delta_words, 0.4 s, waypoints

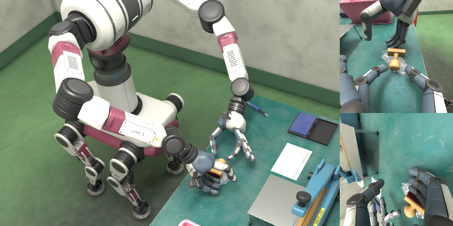R 28 1224 935, 63 77 -14, -75 64 17, 55, tips 0 -37 145, 23 35 147, 0 36 146, -23 35 147. L 34 1224 1055, -38 52 -76, -85 13 51, 37, tips 0 28 144, 23 -101 130, 0 -26 146, -23 -101 131. Camera 1268, -8 69 72, 99 12 0

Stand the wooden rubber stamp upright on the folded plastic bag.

R right 0 close 1t500500500i500500500m500500500r500500500 L right 1 down 6 near 5 cw 1 open 4t500501500i500499499m500498500r500498498
